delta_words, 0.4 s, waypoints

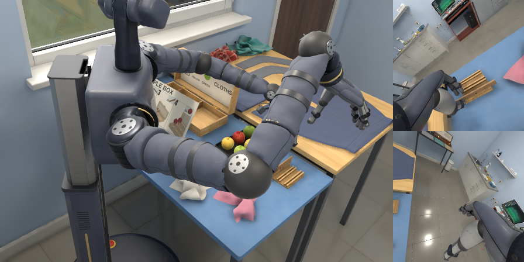R 381 525 777, 0 100 0, 100 0 9, 96, tips 15 -12 123, 21 106 124, 4 106 125, -13 107 122, -28 104 102. L 417 950 1198, 0 100 0, -74 0 67, 14, tips 15 -32 124, 23 -61 125, 6 -61 125, -10 -40 66, -21 -39 60. Base. Camera 1061, 4 60 80, 100 -7 0

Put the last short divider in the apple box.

R right 0 L right 19 down 46 near 14 cw 4 open 1t500499500m500500500r500500500l500500500
